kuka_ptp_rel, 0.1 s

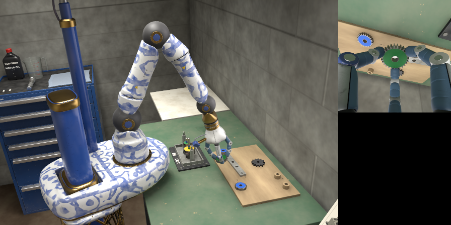R joints 19 18 -8 137 11 12 -92, 387 -162 116, 20 -11 -97, 56 83 3, 40, tips 0 -28 146, 25 14 146, -23 14 146. Torso joints 590. Base. Camera -353 -1115 891, 43 80 -42, 86 -50 -7

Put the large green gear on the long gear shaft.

PTP_REL {A1 -4.30, A2 -2.36, A3 -0.95, A4 1.68, A5 -0.61, A6 0.74, A7 4.48}
GRIP(25.0)
